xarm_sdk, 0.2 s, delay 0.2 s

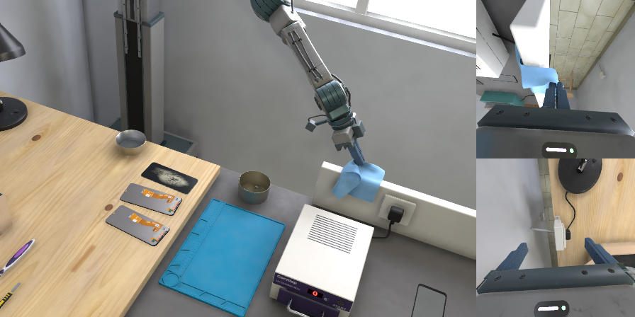R 724 -239 284, 0 0 -100, 0 100 0, 110. L 364 973 132, 0 58 -82, -100 -1 0, 2. Camera 1561 995 1060, -73 -23 -65, -37 92 9
right.set_servo_cartesian([724.3, -238.8, 284.4, -179.9, -0.1, 180.0])
right.set_gripper_position(850)
left.set_servo_cartesian([364.0, 972.8, 131.7, 179.9, 35.1, -89.7])
left.set_gripper_position(17)

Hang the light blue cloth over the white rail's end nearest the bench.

right.set_servo_cartesian([724.4, -239.0, 284.4, -179.9, -0.1, 180.0])
left.set_servo_cartesian([359.2, 972.2, 129.5, 179.9, 35.1, -89.6])
left.set_gripper_position(26)
